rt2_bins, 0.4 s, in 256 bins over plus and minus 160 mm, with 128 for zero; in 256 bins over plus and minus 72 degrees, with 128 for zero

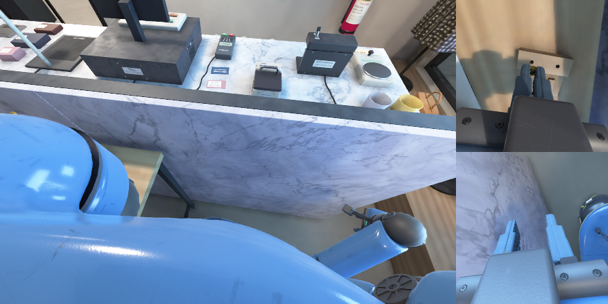R 313 -413 745, 23 -20 -95, -97 6 -25, 39. L 110 888 915, 2 11 -99, 99 -16 0, 7. Base. Head 18 60. Camera 93 20 1400, 47 15 -87, 31 -95 0

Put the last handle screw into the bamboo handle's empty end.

0 128 128 128 128 128 128 150 128 129 133 128 128 128 254 128 128 128 128 128
